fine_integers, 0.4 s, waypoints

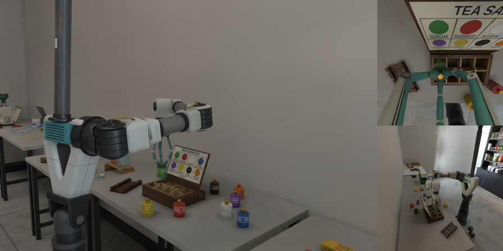R 571 28 158, 0 0 -100, -66 -75 0, 11, tips 0 -11 199, 10 6 199, -12 7 199. Base. Camera -657 -987 610, 81 56 -16, 57 -82 1
57067,2771,15786,-29394,11047,27,1105,0,-1050,19888,980,637,19937,-1179,675,19901,0,0,0

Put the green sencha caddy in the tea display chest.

57077,2765,14773,-29350,11029,0,0,0,467,19284,-1197,-571,18938,939,-585,18914,5,-13,2
